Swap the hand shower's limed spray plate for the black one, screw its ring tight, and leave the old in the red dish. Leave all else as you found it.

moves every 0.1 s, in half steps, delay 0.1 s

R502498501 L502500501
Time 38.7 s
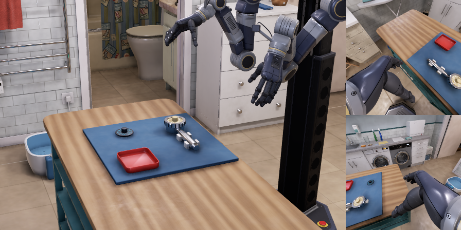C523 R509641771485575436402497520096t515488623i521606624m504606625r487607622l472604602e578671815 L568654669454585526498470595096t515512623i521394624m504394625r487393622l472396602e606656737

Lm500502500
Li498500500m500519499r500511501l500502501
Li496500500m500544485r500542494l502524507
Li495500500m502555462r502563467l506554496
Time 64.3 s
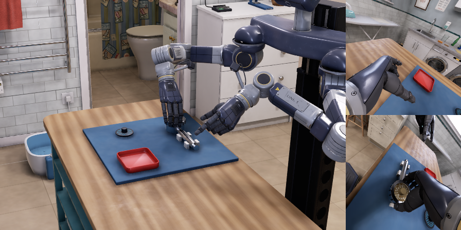C523 R502691692500600501536501407069t516507625i521591625m504590625r488583622l472585609e509657789 L522667626420557516520500598072t515512623i515394624m506456574r490460566l479461560e623668598

R500498500501396498500e463482412
R498498499502396501500e467472405
R501498498500396500500e473466399
R501498498501394498500e480438403
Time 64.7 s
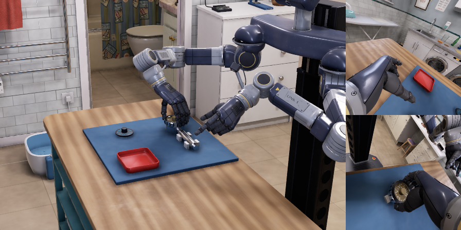C523 R501691692499600500591501459069t514507625i521591625m504590625r488583622l472585609e502656772 L522667626420557516520500598072t515512623i515394624m506456574r490460566l479461560e624668598

R503498499503394499500e492406406
R504496498502398501500e505400412
R503496499500416500500e512424427
R503496499498436499500t503531496e512452446
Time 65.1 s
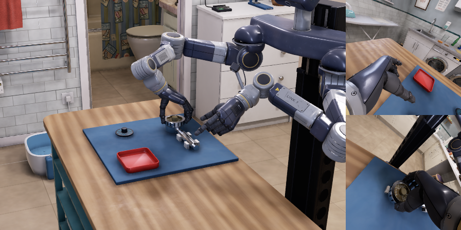C523 R501690691499600501594500534069t513506625i521591625m504590625r488583622l472585609e500639752 L522667626420557516520500598072t515512623i515394624m506456574r490460566l479461560e624668598

R502496501500462500500
R503498502e504490486
hold
hold
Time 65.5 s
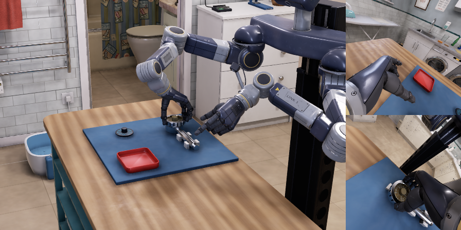C523 R502690691500600500584500555069t515506625i521591625m504590625r488583622l472585609e502632745 L522667626420557516520500598072t515512623i515394624m506456574r490460566l479461560e623668598

Rt501527497i499481499m500490499
R502498501500502500500t500511500i500492500m500496500
R502498501500508500500t500499500i500501500m500501500r500501500
R502498501500518500500t500498500i500502500m500502500r500502500l500502500
R502498501499552502500t500498500i500503500m500503500r500504500e496502533
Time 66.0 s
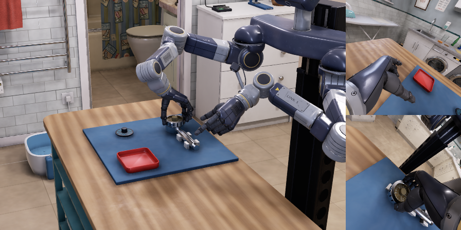C523 R502690691500600501585500552071t514505625i522591625m504591625r488584622l472585609e502632745 L522667626420557516520500598072t515512623i515394624m506456574r490460566l479461560e624668598

R501498503499586502500t501497500i500504500m500504500r500505500l500505500e497498562
R500498504498602499500t501492500i500506500m500506500r500513500l500511497
R500498504498604499500m500505500r500512500l500511496
R502500504500604500500l500507497e511520601
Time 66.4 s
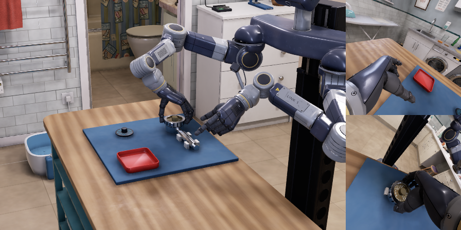C523 R501690692499600501600501500081t515500625i521597625m504595625r487591622l472593608e501632758 L522667626420557516520500598072t515512623i515394624m506456574r490460566l479461560e624668598

R503500502500606500500e518530605
R502498501498606499500e526528600
R502498504497604501500i500499500e533512591
R502498504499598502500e537494577
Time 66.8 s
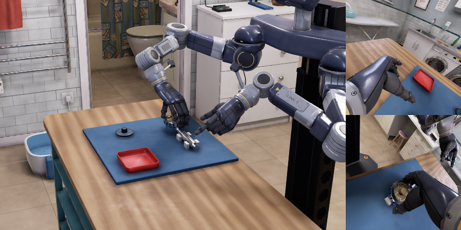C523 R501690692500600501570501429089t515495625i521599625m504598625r487599622l472599605e505636780 L522667626420557516520500598072t515512623i515394624m506456574r490460566l479461560e624668598

R503498502500592500500e533492558
R504498500498586499500e526500542
R504498500498580499500e518500528
R504498500500578500500e508502514
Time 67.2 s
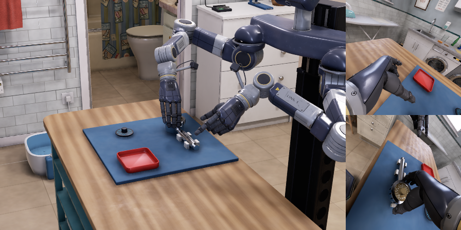C523 R502690692500600501507501400088t515495625i521598625m504598625r487599622l472599605e513635794 L522667626420557516520500598072t515512623i515394624m506456574r490460566l479461560e624668598

R504498500500578500500e497510498
R504498500500578500500e484524483
R503500499500580500500e470544465
R501500498500588500500e459532440
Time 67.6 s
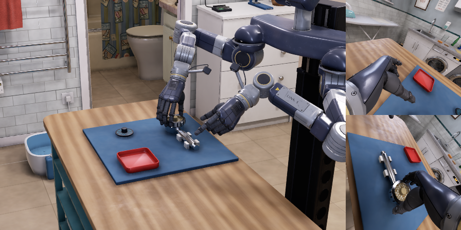C523 R502690693501600501451501413088t515495625i521598625m504598625r487599622l472599605e512637794 L522667626420557516520500598072t515512623i515394624m506456574r490460566l479461560e624668598

R501498498500596500500
R503498499502600501500
R503498499502604501500e466466376
R503500499502606501500e481446374
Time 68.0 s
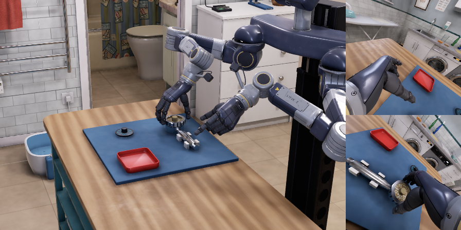C523 R503690692501600499406501465088t515495625i521598625m504598625r487599622l472599605e504639778 L522667626420557516520500598072t515512623i515394624m506456574r490460566l479461560e623668598

R503500499503606499500e496438380
R503498499503604499500e507446392
R503496499503600499500e513458410
R500496500502580501500e512474435
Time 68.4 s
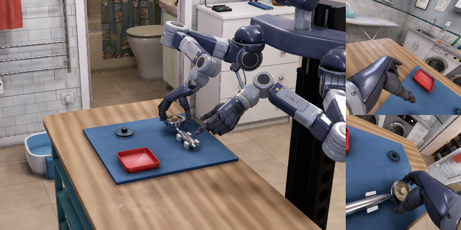C523 R503691692501600499409501542088t515495625i521598625m504598625r487599622l472599605e502628753 L522667626420557516520500598072t515512623i515394624m506456574r490460566l479461560e623668598

R500498500502556501500e509482459
R501500503500530500500
hold
hold
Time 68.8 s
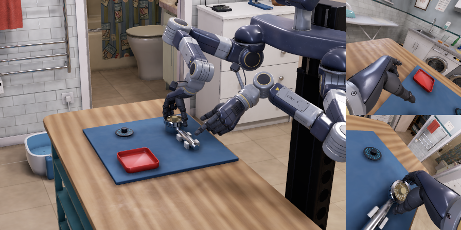C523 R503690691500600500436500577088t515495625i521598625m504598625r487599622l472599605e504623743 L522667626420557516520500598072t515512623i515394624m506456574r490460566l479461560e624668598

hold
Rt500503499i500494500m500495500r500496500l500496502
R502498501500498500500t500510499i500487500m500488500r500489500l501490504
Rt500510500i500487500m500488500r500489500l501490504
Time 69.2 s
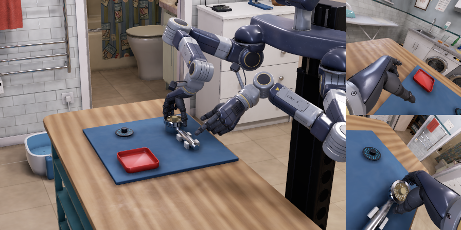C523 R503690692500600500437500577083t515498625i521594625m504596625r487597622l472597606e504623744 L522667626420557516520500598072t515512623i515394624m506456574r490460566l479461560e624668598

R502498501500496500500t500504500i500499500m500499500
R503498499500490500500t500507501i499497501m500502500l500498501
R503498499500478500500t501521501i499490501m500499500e496508510
R501500503500446500500t501532498i499481500m500493499e491518534
